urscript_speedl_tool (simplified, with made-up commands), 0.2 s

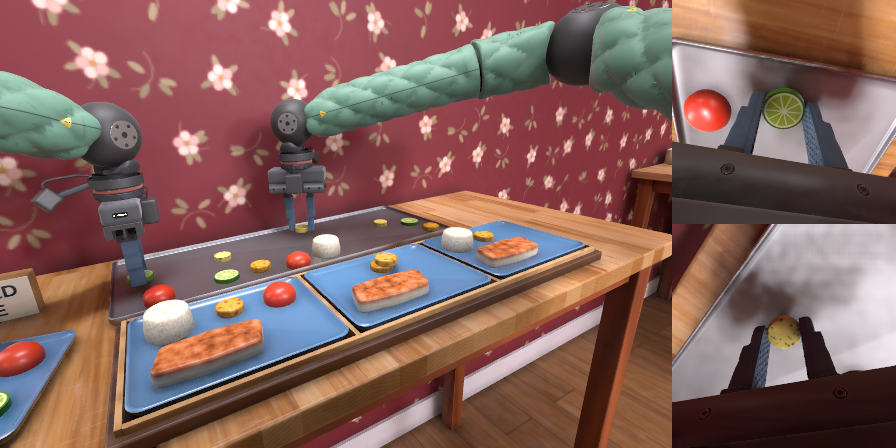R -83 227 712, 0 100 0, 100 0 -8, 29. L -320 226 503, 0 100 0, -45 0 89, 37. Camera 1115, -1 31 95, 100 5 0

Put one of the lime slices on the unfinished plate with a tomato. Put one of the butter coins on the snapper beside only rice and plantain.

right: speedl(in_tool([-0.001, -0.001, -0.139, 0.00, 0.00, 0.00]), a=5)
right: rq_move(192)
left: speedl(in_tool([0.001, 0.001, -0.137, 0.00, 0.00, 0.00]), a=5)
left: rq_move(171)
